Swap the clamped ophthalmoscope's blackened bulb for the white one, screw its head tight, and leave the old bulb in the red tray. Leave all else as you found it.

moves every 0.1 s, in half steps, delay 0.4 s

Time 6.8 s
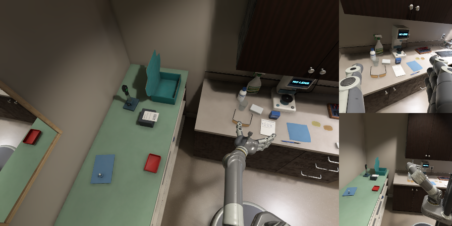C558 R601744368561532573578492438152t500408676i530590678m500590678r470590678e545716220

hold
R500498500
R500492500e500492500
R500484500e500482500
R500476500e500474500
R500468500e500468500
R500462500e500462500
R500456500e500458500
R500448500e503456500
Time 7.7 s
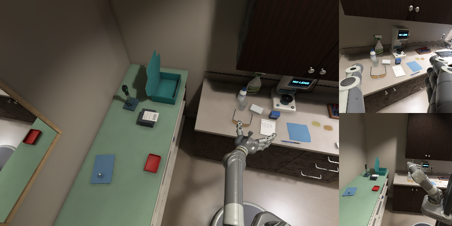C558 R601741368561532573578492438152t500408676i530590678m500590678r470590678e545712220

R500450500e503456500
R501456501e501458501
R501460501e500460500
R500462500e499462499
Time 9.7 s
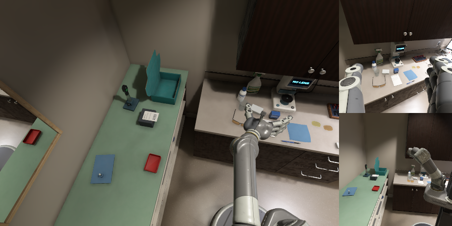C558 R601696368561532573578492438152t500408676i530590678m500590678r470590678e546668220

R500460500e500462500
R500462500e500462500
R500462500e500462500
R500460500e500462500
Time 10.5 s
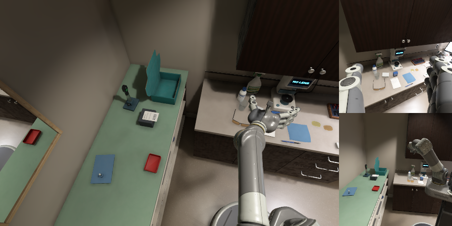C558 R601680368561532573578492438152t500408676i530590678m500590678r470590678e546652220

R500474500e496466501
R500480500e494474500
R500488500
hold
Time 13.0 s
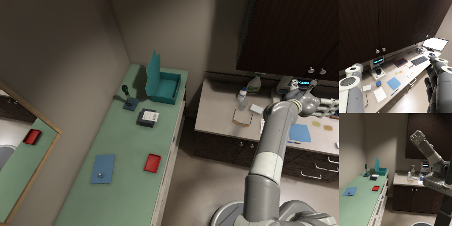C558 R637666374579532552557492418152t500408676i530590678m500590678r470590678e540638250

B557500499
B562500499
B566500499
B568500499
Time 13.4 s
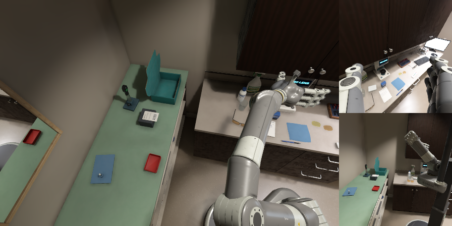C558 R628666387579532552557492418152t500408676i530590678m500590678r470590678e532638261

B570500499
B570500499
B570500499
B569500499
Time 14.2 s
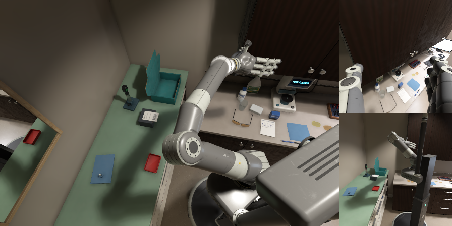C558 R592666436579532552557492418152t500408676i530590678m500590678r470590678e493638314

B549500499
B543500500
B536500500
B529500500
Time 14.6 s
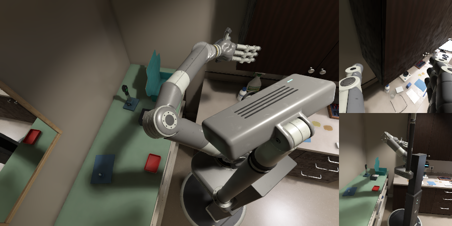C558 R577666456579532551556492418152t500408676i530590678m500590678r470590678e481638331

B521500500
B513500500
hold
hold
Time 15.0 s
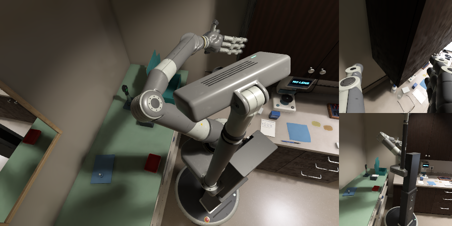C558 R566666472580532551556492418152t500408676i530590678m500590678r470590678e469638347

hold
hold
hold
Ri500502499r500502499
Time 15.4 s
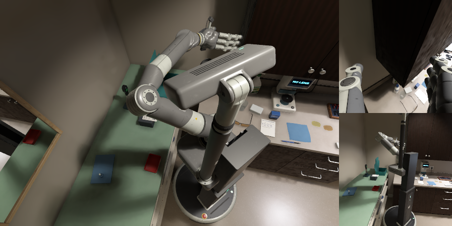C558 R562666477580532551556492418152t500408676i530590678m500590678r470590678e465638352

Ri500511495r500511495
Ri500517491r500517491
Ri500523487r500523487
Ri500521487r500521487
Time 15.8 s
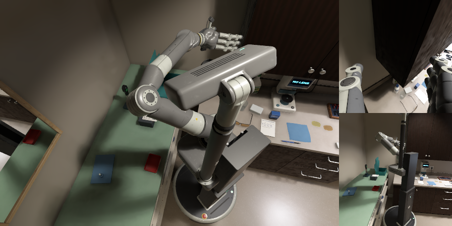C558 R562666477580532551556492418152t500408676i530590678m500590678r470590678e465638352

Ri500519487r500519487
hold
hold
Ri500502498r500502498
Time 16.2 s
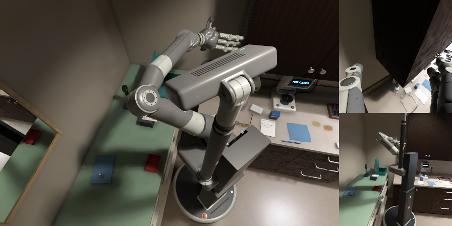C558 R563666476580532551556492418152t500407676i530610668m500590678r470610668e465638352

R491500500499500502500t500509500m500492500
R475500500496500503500t500512500m500488500
R445498499494500506500t500511500m500489500
R414498498489500512500t500509499m500490499
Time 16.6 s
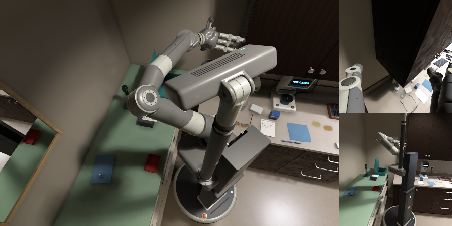C558 R563666476580532551556492418152t500407676i530623659m500590678r470623659e465638352

R392496497487498516500t500508499m500489499e523478474
R383496497487498516500t500507500m500489500e521478482
R380498498484500516500t500507500m500488500e519482495
R376498500484498516500t500507500m500487500e515484506
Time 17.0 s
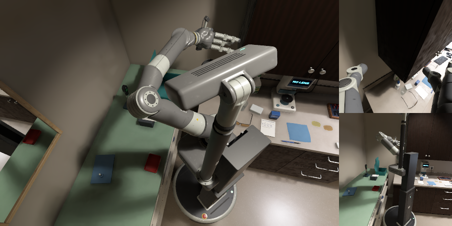C558 R554666476578537550557492418136t500419676i530622659m500578679r470622659e466638349

R378500501486498517500t500507500m500488500e511488513
R380500498485498519500t500508499m500488500
R380506498483498518500t500508499m500495500
R381514500483498518500t500509500m500495500
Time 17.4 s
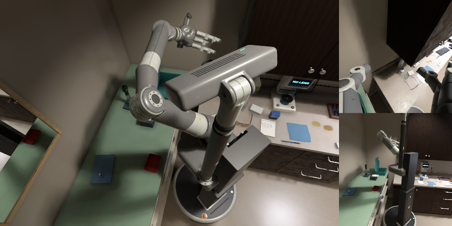C558 R528666476573551547559490420114t500427676i530622659m500564678r470622659e470634345

R383526501485498519500t500509500m500497500
R386536499485498519500t500510500
R392548497485496519500t500499500
R397558500485496519500t500503500i500501499m500490499r500501499
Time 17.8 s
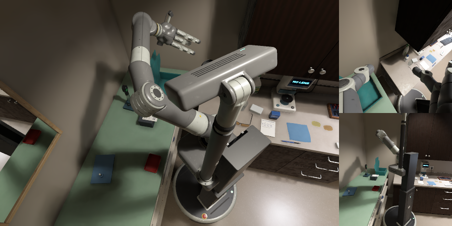C558 R501667476565564541561489421093t500436676i530622659m500553678r470622659e471633349

R402568500485496519500t500501500i500503498m500499500r500503497
R408578501487496520500t500504500m500501500
R413584500487498520500t500505500r500503497
R416584499487496520500r500504496
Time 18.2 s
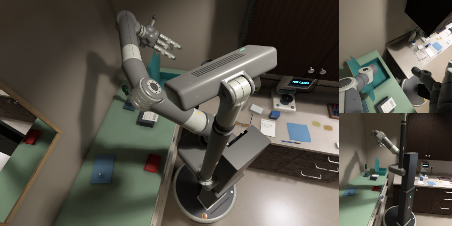C558 R476676476555576535564489424084t500442676i530622659m500550678r470622659e468635357

R416586499487496520500
R416586499487496520500t500502500
R415586501487496520500
R417586502487496520500
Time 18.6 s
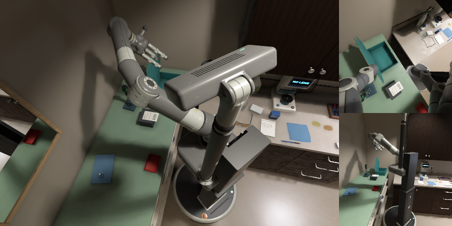C558 R456693476543586527566490426079t500446676i530624657m500549678r470621660e464641365

R417588502487496520500
R417586502487496520500
R418586500488496518500
R418588500489498519500
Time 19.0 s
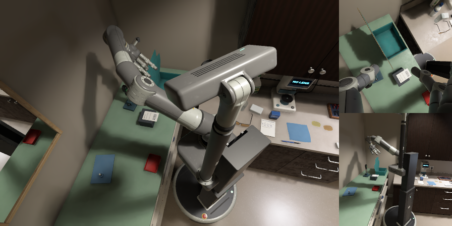C558 R434715475529594518570492429078t500448676i530625657m500549678r470621660e459651375

R418584503488498521500
R424574506488496521500
R433560509489496519500
R445544513491498516500
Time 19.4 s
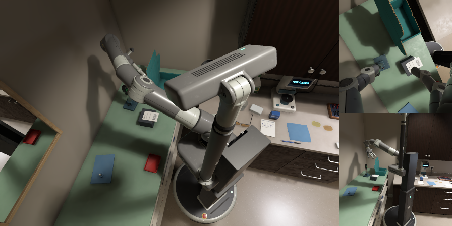C558 R418731475519598510572494431078t500448676i530625657m500549678r470621660e457659383

R459530512495498513500
R475518509497498510500
R486508504498500508500
hold
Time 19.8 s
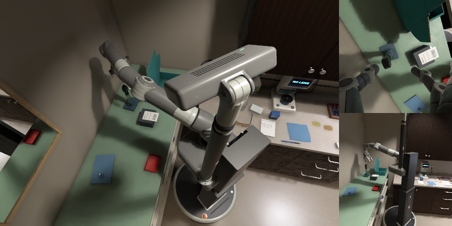C558 R400747477505600502574497432078t500448676i530625657m500549678r470621660e457674397

hold
hold
R499510502500506500500t500504500m500496500r500503497
R498522503500514500500t500512500m500488500
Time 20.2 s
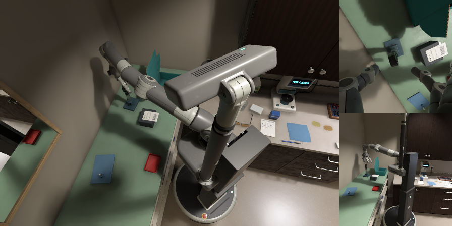C558 R397750478500600500574500433078t500448676i530625657m500549678r470621660e458676400

R496542507500522500500t500512500m500488500
R494556506500524500500t500512500m500488500
R498568503500516500500t500512500m500488500
R499570502500508500500t500504500m500498500
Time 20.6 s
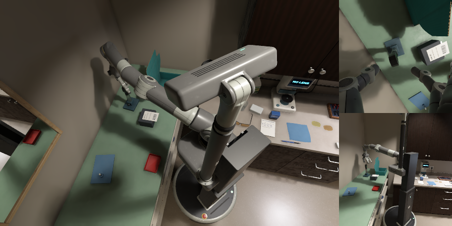C558 R396751478500600500572500430075t500449676i530625657m500548678r470621660e458677401

R500572500t500505499i500498502m500494499r500503497
R500570500t500504500i500501500m500497500r500504496
R499558502t500505500m500495500
R500544500t500505500
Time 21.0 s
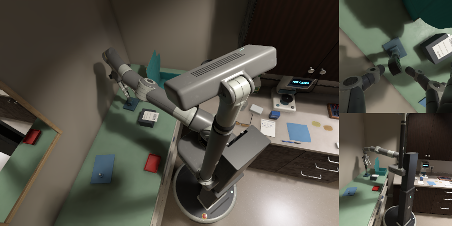C558 R396766479500600500561499421044t500464676i530625657m500532678r470620661e457686403

R502528501t500504499i500498501m500494499r500504496
R500514500t500502500i500500499m500499500r500505495
R500504500t500504499i500500499m500494499r500504496
Rt500500501i500505496m500502501r500505496
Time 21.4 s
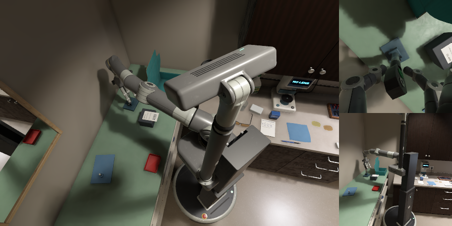C558 R395779479500600499561499420037t500468676i530624657m500528678r470619662e457693404

Ri500505496
hold
R500500500t500504500i500503497m500496500r500504496
R500500500500498500500t500506500
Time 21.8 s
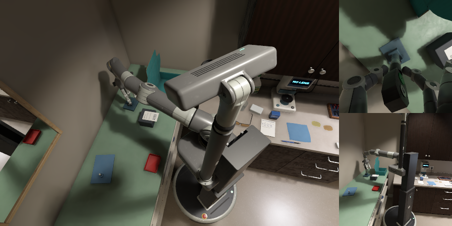C558 R396781479500600500561500421030t500471675i530620662m500525677r470619662e456693404

R500500500500496500500m500495500
R500500500500494500500t500506500m500499500
R500500500500494500500t500507497i500498502m500489496r500502498
R500500500500494500500t500514494i500493506m500478491r500499501
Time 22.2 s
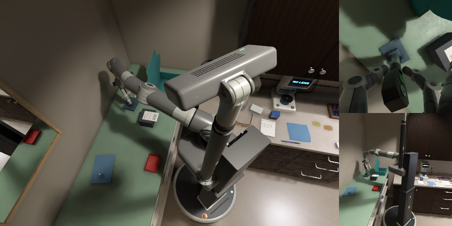C558 R395781479500600500561500421028t500473676i530624658m500524678r470622660e456693404

R503500499500492500500t500520491m500468486r500495504
R502498501500486500500t500519492i500492506m500470487r500493505
R502498501500478500500i500492506m500470487r500492506
R502496501502464501500i500492506r500492506
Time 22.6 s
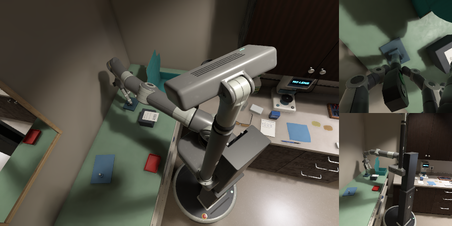C558 R395781479500600500564500423025t500475676i530624658m500524678r470620661e457693404

R500496500502450501500i500492505r500492505
R500496500500428500500i500492505r500495503
R499496502500408500500i500492505r500498501
R501496503500398500500i500492505r500496502
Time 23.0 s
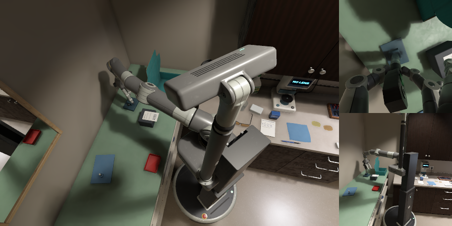C558 R396781479500600500577500436022t500476675i530613666m500522677r470612668e457692404

R501496503500398500500i500492504r500495503
R499496502500398500500
R501496503499398502500i500496502r500496502
R499496502499398502500i500496502
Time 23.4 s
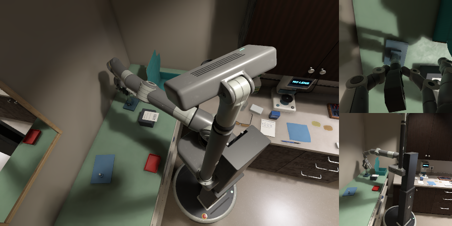C558 R396781479500600500599500486022t500476675i530605672m500522677r470606671e457691405

R499496502500398500500
R499494502500398500500r500498501
R498494503500400500500
R498496503499400502500e504498505
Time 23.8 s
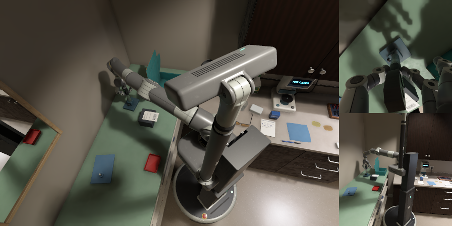C558 R396781479500600500580500560022t500476675i530598675m500522677r470601674e459689407

R496496503499398502500
R497496501502398501500
R497494501502398501500
R497496501500400500500
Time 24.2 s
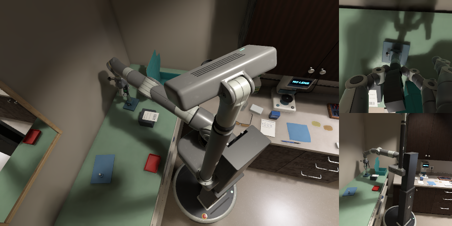C558 R396781479501600500515500599022t500476675i530595677m500521677r470599675e461689409

R497496501500400500500
R497496501500398500500
R497496501500398500500
R498496499500400500500
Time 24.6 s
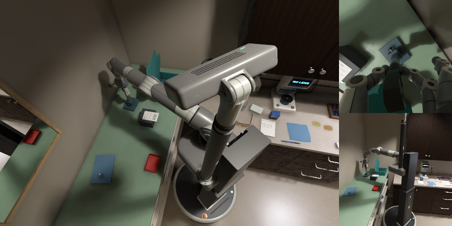C558 R395781479500600500433500575022t500475675i530595677m500521677r470598675e462687410

R498496499500398500500
R498496499498398499500
R498496499498400499500
R498496499500400500500
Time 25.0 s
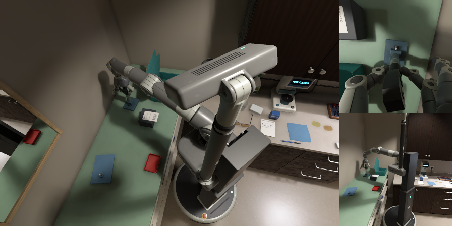C558 R395781479500600500401500516022t500475675i530595677m500521677r470598675e463686412

R498496499499402502500
R500496500500420500500
R500496500500442500500
R498496499500470500500
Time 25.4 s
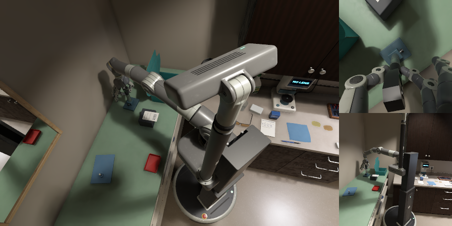C558 R395781479500600500419500441022t500475675i530595677m500521677r470598675e465686414

hold
hold
Rt500515495m500479492r500499500
R499496502500506500500t500505499m500493498
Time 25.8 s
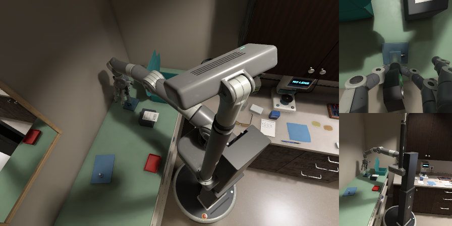C558 R395781479500600500462500408022t500475675i530595677m500521677r470598675e466685415

R499496502500508500500t500499500m500501500r500501500
R500496500502512501500t500498500m500502500r500501500
R500498500502530501500t500497500m500502500
R500500500500548500500t500497499
R500500500498572499500m500501499
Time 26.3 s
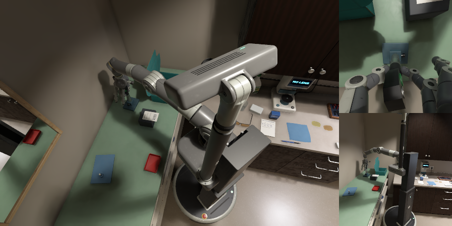C558 R395781479500600500460500408025t500474676i530595677m500523678r470598675e466686415

R500500500500590500500t500499500
R500502500500598500500i500515492m500502500r500513492
R500500500500598500500i500520488r500515491
R502500501500598500500i500521487m500502501r500515490
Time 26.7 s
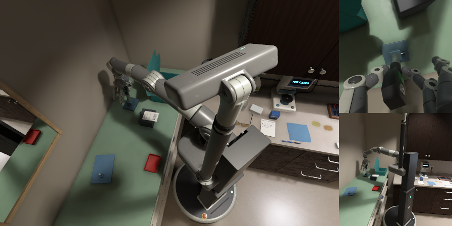C558 R395780479500600500436500423029t500472675i530595677m500525678r470598675e466685415

R499498502500598500500t500499500i500515489r500513490e492504486
R500498500500598500500i500511491r500512491
R500500500500598500500m500501500
R502502501500598500500i500504496r500505496
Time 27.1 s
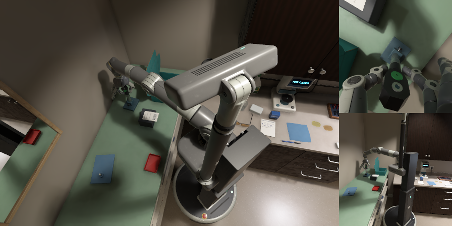C558 R395781479500600500401500487032t500471676i530609669m500526678r470610669e464686413

R502500501500598500500
R502500501502598501500r500501499
R500500500502598501500i500501500
R500500500499598502500
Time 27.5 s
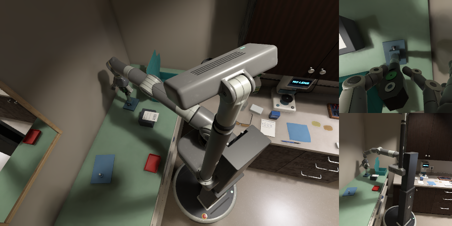C558 R395780479501600500425500566034t500470676i530623658m500527678r470623658e462688411

R502500501499602502500i500501500
R502500501500602500500
R501498498500602500500
R501500498500604500500
